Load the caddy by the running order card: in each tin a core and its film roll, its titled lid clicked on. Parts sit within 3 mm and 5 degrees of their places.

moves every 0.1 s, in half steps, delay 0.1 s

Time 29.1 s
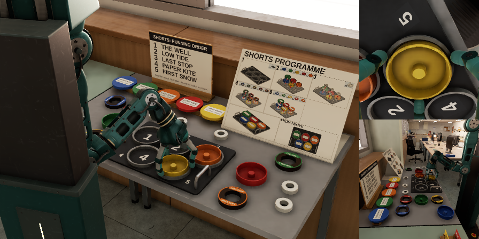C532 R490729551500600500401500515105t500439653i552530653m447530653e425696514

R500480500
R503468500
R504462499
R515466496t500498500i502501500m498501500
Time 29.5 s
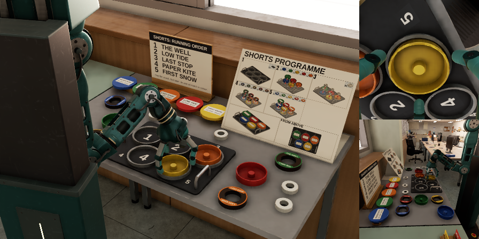C532 R490726551500600500401500515107t500438653i553531653m447531653e426696515

R532478495
R553488493
R577490490
R595490488
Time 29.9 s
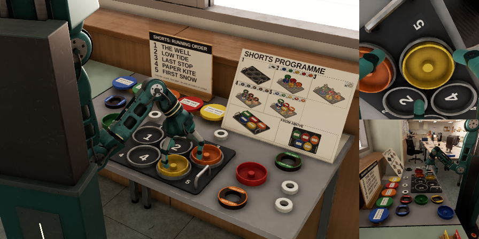C532 R496720550500600500401499515110t500437653i555532653m445532653e433696520

R610492487
R617496483
R620500484
R616508485
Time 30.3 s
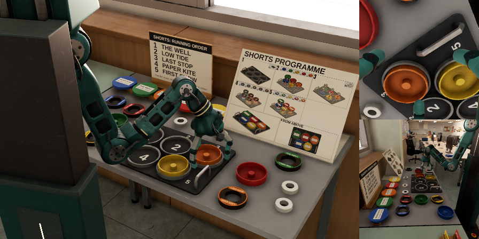C532 R519719547499600500401499515111t500436653i555532653m445532653e450693526

R608518485
R597526487
R579530490
R556528494
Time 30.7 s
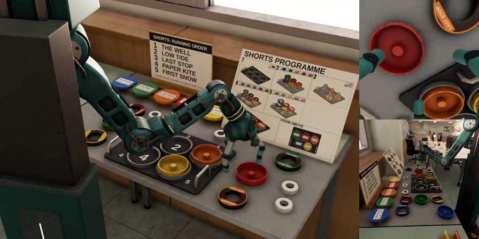C532 R543722543498600500401498515111t500436653i555532653m445532653e467686528

R535522495
R517514499
hold
R501502502
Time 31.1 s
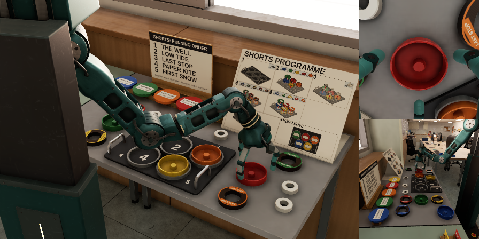C532 R552727542499600500401499515111t500436653i555532653m445532653e473683528

hold
R500500500
R499506498
R497518500
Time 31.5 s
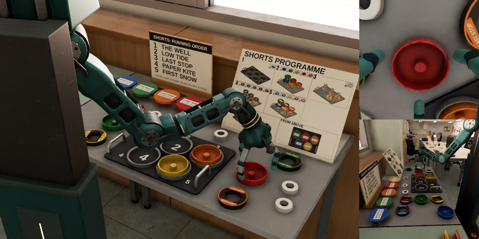C532 R552727542500600500401500515111t500436653i555532653m445532653e473683528

R497526500499502498500t500507500i496498500m504498500
R498522501t500512500i491495500m509495500
R500512500t500512500i490494500m510494500
Ri490495500m510494500
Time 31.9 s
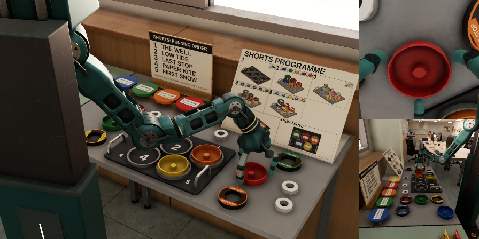C532 R552731542500600500401500516102t500442653i552530653m448530653e471684528

R500502500t500494500i499499500m502499500
Rt500499500i493496500m507496500
Rt500505500i488493499m513493499
Rt500509499i485491498m515491498
Rt500507499
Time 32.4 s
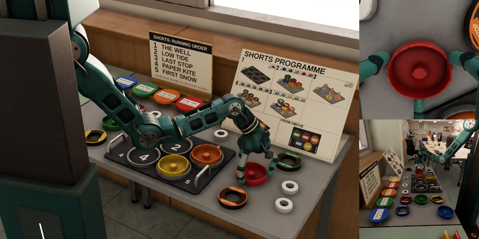C532 R552732542500600500401500516095t500445653i548528653m452528653e471684528

R500494500
R500480500
R498464501
R497450502
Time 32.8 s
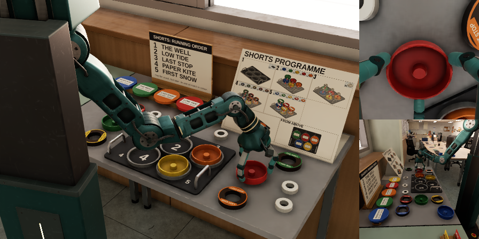C532 R552729542500600500401500516093t500446652i548527652m452527652e471683528

R488452507500498500500
R474468516
R456484528
R440488540500498500500
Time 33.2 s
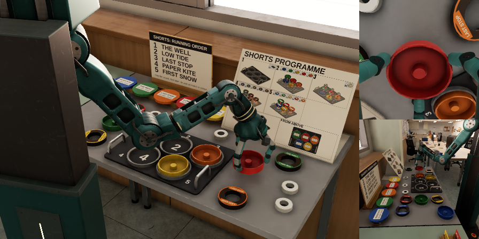C532 R548721544501600500401501515093t500446652i548527652m452527652e471684529

R426490549500496500500
R414492556501496502500
R409494559500496503500
R408496561500496503500
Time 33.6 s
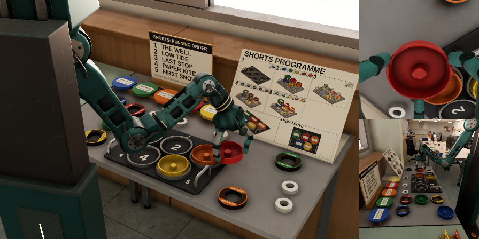C532 R531719555501600500401501512093t500446652i548527652m453527652e461688531

R408500561
R408504561500496500500
R409506559
R412508557500496503500
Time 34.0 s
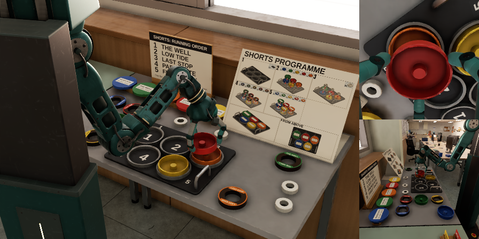C532 R511719569501600500400501509093t500446652i548527652m453527652e449692533

R421510552500496503500
R435512544
R452508533501498502500
R468504521
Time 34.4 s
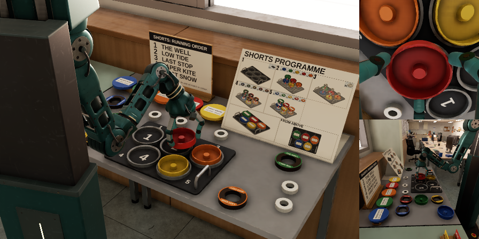C532 R495721579501600500400501508093t500446652i548527652m453527652e442693534

R483502511
R492502503
Ri485493499m515493499
R500500500
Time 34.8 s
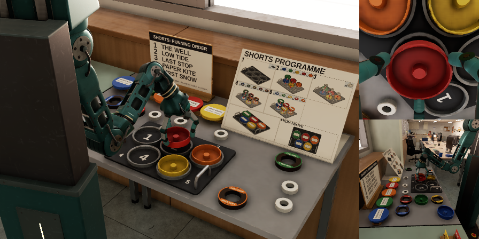C532 R492722581500600500400500507093t500446652i548527652m453527652e440693534

Ri485493499m515493499
R501506502i485493499m515493499
R501522502500498500500i485493499m515493499
R500532500i485493499m515493499
R500530500i485493499m515493499
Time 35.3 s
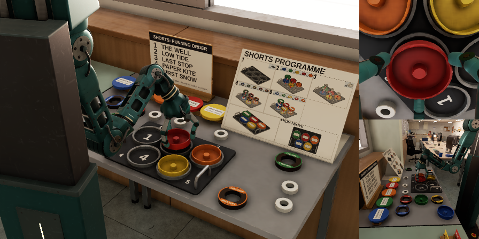C532 R492725581500600500400500506093t500446652i548527653m452527652e440694533

R500520500t500503500i492496500m508496500
R500514500t500501500i499500500m501500500
R500508500t500499500i501500500m499500500
Rt500498500i501501500m499501500
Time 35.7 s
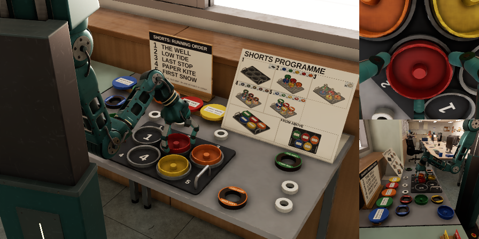C532 R492729582500600500400500506095t500445652i549528653m451528653e439694532

Rt500497500i501501500m499501500
Rt500497500i502501500m498501500
Rt500495500i505503500m495503500
Ri504502500m496502500
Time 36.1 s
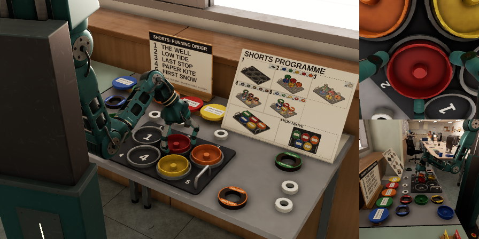C532 R492729581500600500400500506100t500442653i550529653m450529653e439694532

Rt500497500
R500494500
R500480500
R500468500
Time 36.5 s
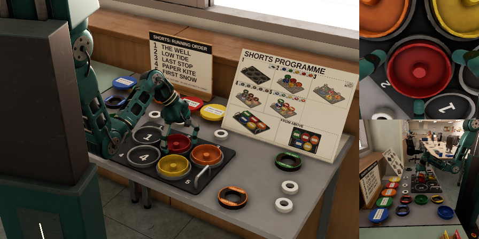C532 R492728581500600500400500506107t500438653i553531653m447531653e439694532

R497464502
R489468509500498500500t500498500i502501500m498501500
R474480518500496500500
R457490529500492500500
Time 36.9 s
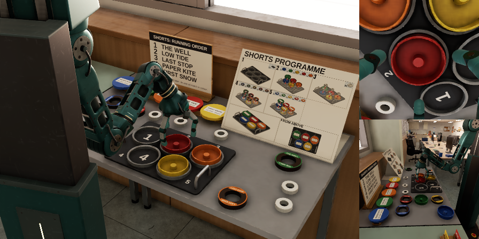C532 R490721583500600500400500505109t500438653i554531653m446531653e440694534

R441492542500490500500
R426490551500488503500
R415490560500486503500
R410492564500484500500
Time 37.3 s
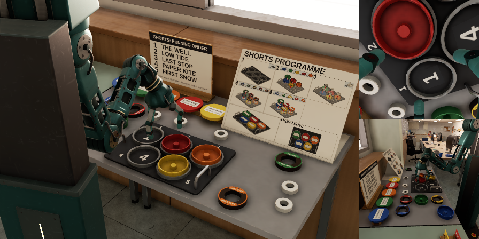C532 R476719592500600500400500497111t500437653i555532653m445532653e437693537

R409496565500484500500
R409500565501484502500
R409504565501484502500
R412510563501484502500
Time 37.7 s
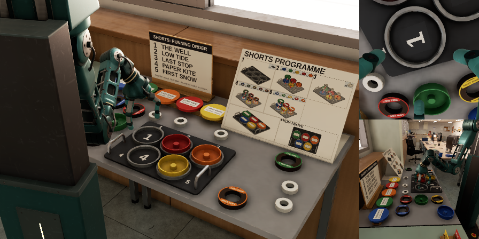C532 R456719607501600500401501485111t500437653i555532653m445532653e432691544

R415518560501486502500
R424524553501488502500
R440528543501490502500
R455526531501492502500
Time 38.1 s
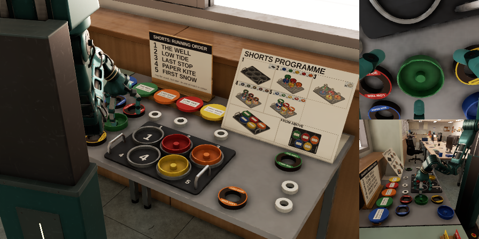C532 R439723619501600500403501475111t500437653i555532653m445532653e426689552

R472518520501494502500
R485512510
hold
hold
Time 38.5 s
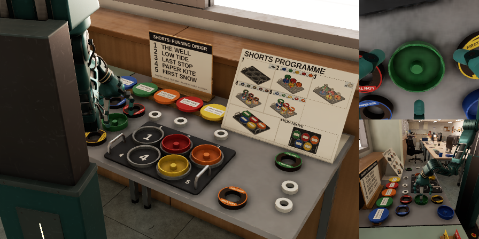C532 R433727622500600500404500472111t500437653i555532653m445532653e424687554

hold
R502500506
R503502513
R503514510498500501500
R501528504t500504500i498499500m502499500
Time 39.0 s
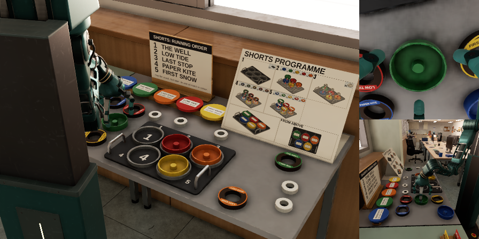C532 R434727624500600500404500472111t500437653i555532653m445532653e424687555

R499526498t500510500i493496500m507496500
R499516498t500513500i490494500m510494500
R500508500t500509500i490494500m510494500
Rt500501500i500500499m504498500
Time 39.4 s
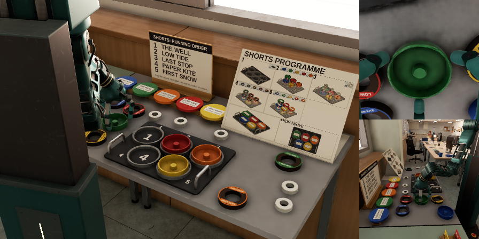C532 R434732624499600500404499472097t500445653i550529653m450529653e424687555

Rt500496500i495497500m504497500
Rt500501500i489494500m510494500
Rt500507500i484491499m515491499
hold
R500498500
R500486500
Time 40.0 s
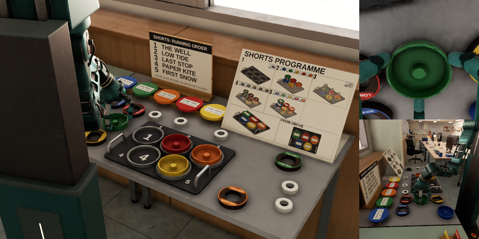C532 R434732624499600500404499472093t500445653i548528652m453527653e424687555

R500470500
R503454498
R508448494
R522460483
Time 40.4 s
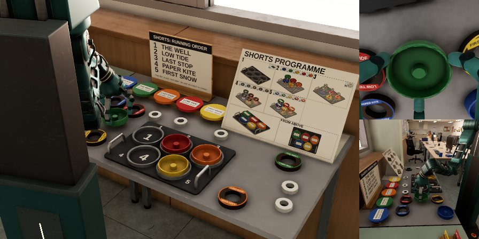C532 R434725624499600500404499472093t500445653i548528652m453527653e424687556

R539478469
R561488454
R576490442
R584498433
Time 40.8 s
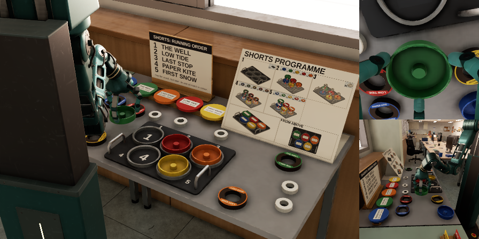C532 R444720616499600500404499472093t500445653i548528652m453527653e427688552

R588504430
R578506438499500498500
R564508452
R543508468
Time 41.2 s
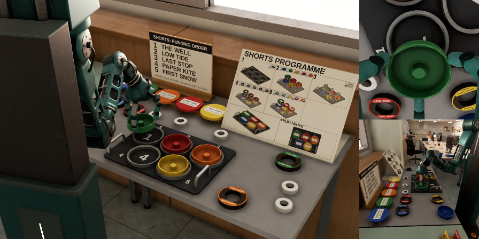C532 R462720602499600500404499472093t500445653i548528652m453527653e433693541

R525506480
R511502491
R503500498
hold
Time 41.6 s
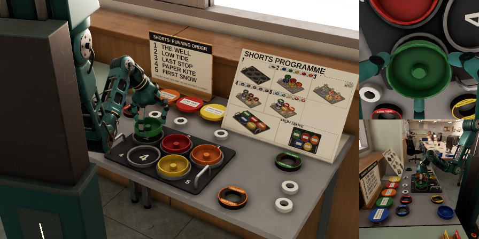C532 R467721598500600500404500472093t500445653i548528652m453527653e434694537

hold
R499518498
R497534500502500499500
R497532500
R499524498t500505499i489494499m511494499
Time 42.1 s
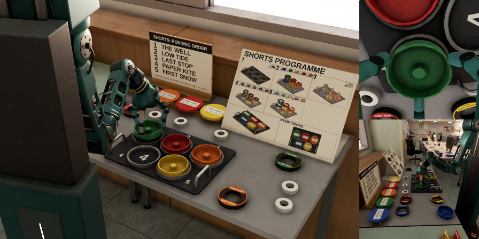C532 R467725598500600500404500472093t500445653i548528652m453527653e433694535

R500516500t500502500i496498500m504498500
R500510500t500499500i501500500m499500500
R500504500t500499500i501501500m499501500
R500502500t500498500i502501500m498501500
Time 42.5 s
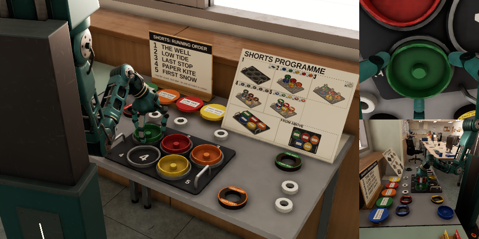C532 R467729598500600500404500472095t500444653i549528652m452528653e433694533

Rt500497500i502501500m498501500
Rt500495500i504502500m495503500
hold
hold
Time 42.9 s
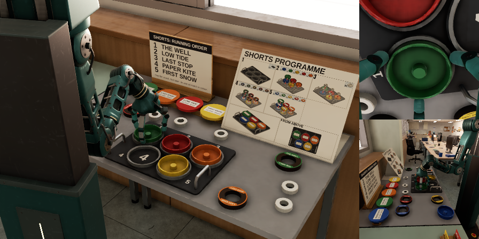C532 R467729598500600500404500472101t500441653i551529653m450529653e433694533

R500484500
R500470500
R496464501
R490466500500498500500t500498500i502501500m499501500
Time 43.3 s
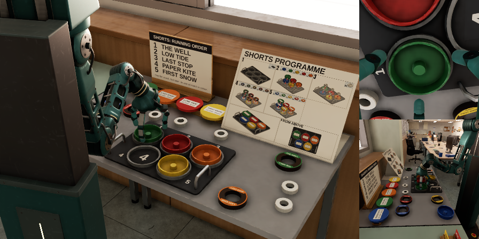C532 R467726598500600501404500472107t500438653i553531652m447531653e433694534

R473476504500494500500m498501500
R453486509498492501500
R429490513498486501500
R408488517500482500500
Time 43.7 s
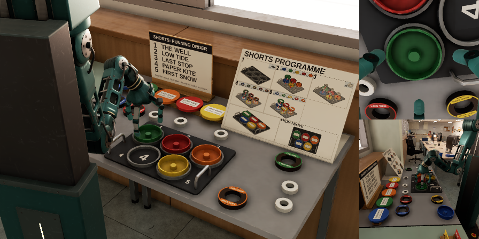C532 R461721599500600500405500468110t500437653i555532653m445532653e432694536

R391490518500480500500
R380494519500478500500
R377498522498476501500
R377500522500476503500
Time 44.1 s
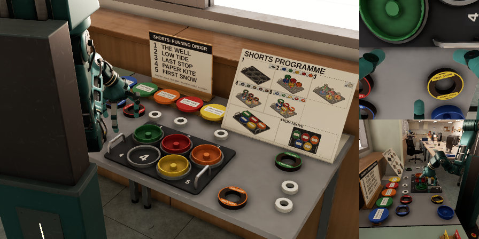C532 R438719603501600500411501455110t500437653i555532653m445532653e426694537

R377502522500476503500
R377506522500478503500
R381514521500478503500
R390522519501480502500
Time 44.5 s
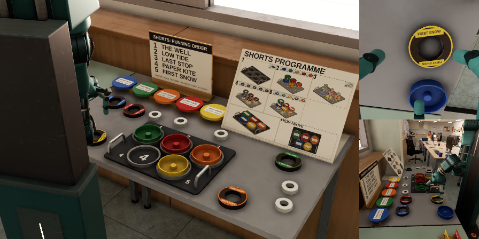C532 R411719608501600500420501440110t500437653i555532653m445532653e418692542

R410528515501482502500
R430530512500486503500
R453524509500492503500
R472516507501494502500
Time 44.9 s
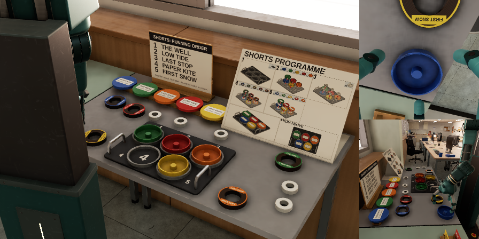C532 R391725611501600500429500430111t500437653i555532653m445532653e410689545

R488508502
hold
hold
hold
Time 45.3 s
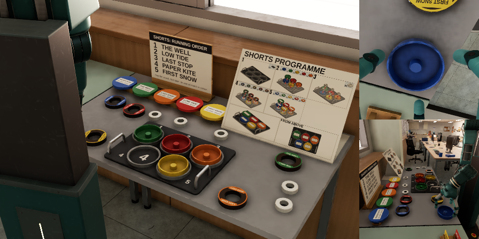C532 R387727612500600500431500428111t500437653i555532653m445532653e409689546

R501500507
R502502512
R502514509497502500500
R501526504t500504500i498499500m502499500
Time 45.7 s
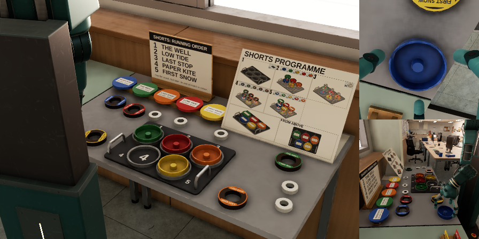C532 R387727613500600500431500428111t500437653i555532653m445532653e409689546

R501524502500500500500t500510500i493496500m507496500
R502516499t500513500i490494500m510494500
R500508500t500509500i490494500m510494500
Rt500501500i496498500m500500499
